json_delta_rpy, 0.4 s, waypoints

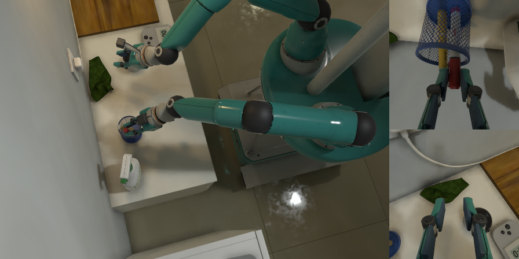R 694 -257 212, 61 -39 -69, -45 -89 11, 29. L 719 -28 128, 72 -4 -70, 0 100 -6, 19. Camera 675 344 1422, -13 -24 -96, -96 25 7

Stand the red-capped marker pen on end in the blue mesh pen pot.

{"right": {"position": {"x": -0.1, "y": 0.0, "z": 0.1}}, "left": {"position": {"x": -0.1, "y": 0.5, "z": -0.4}, "grip": 0.36}}
